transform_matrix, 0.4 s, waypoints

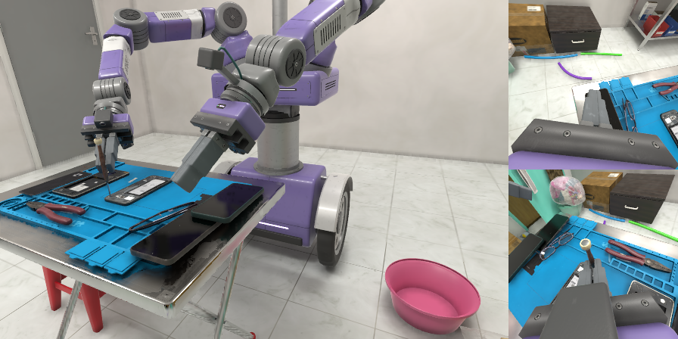R 660 -113 77, 65 52 -56, 62 -78 0, 7. L 752 169 121, 70 -31 -64, -40 -92 0, 0. Camera 1045 421 272, -84 -42 -35, -44 90 -4
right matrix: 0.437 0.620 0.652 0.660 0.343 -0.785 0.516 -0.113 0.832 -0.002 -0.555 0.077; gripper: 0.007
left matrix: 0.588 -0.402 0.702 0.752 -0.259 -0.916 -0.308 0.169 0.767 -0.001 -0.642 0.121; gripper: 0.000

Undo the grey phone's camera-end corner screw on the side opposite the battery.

right matrix: 0.368 0.752 0.547 0.662 0.418 -0.659 0.625 -0.120 0.830 -0.001 -0.557 0.076; gripper: 0.000
left matrix: 0.588 -0.402 0.702 0.753 -0.259 -0.916 -0.307 0.169 0.766 -0.001 -0.642 0.121
